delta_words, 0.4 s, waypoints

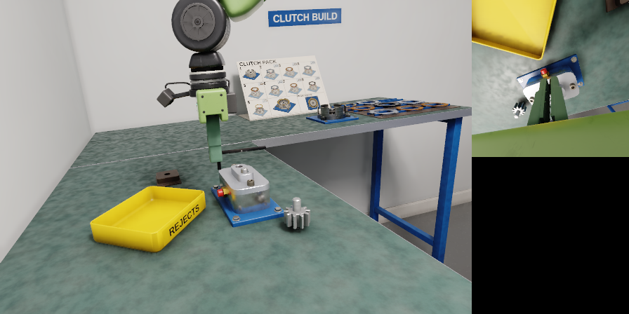R -51 177 560, 0 100 0, -15 0 99, 5. Base. Camera 260, -2 29 96, 100 8 0

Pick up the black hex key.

R right 17 up 3 away 39 cw 35 close 5 B500500500
